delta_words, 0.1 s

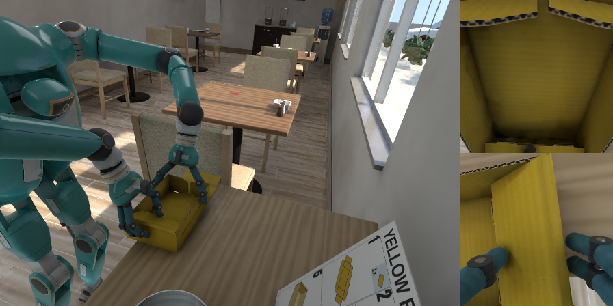R -172 499 517, 43 90 -3, -37 14 -92, 51, tips 0 -34 146, 12 33 146, -12 34 146. L -121 498 641, -12 94 -32, 95 1 -32, 126, tips 0 80 142, 12 -79 143, -12 -77 144. Base. Camera 553, 3 48 87, 100 -6 0

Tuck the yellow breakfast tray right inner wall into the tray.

R left 2 down 6 away 2 tipnear 4 ccw 5 tipleft 2 close 2t500501500i500500500m500500500 L down 1 near 1 tipaway 0t500484506i500512505m500515506 B500500500
